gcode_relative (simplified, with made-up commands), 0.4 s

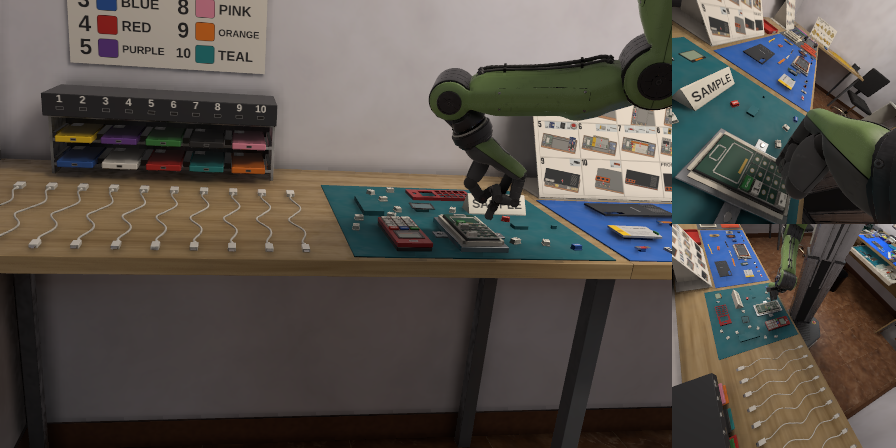R 249 -325 54, 4 -1 -100, -91 -41 -4, 0, tips 21 44 80, 17 47 124, 6 43 75, -10 40 66. Base. Camera 188 749 355, 28 -91 -31, -94 -32 7

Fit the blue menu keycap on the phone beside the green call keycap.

G91 G1 X1.5 Y-0.5 Z-13.5 A0.5 B-0.5 C-0.1 S0.0
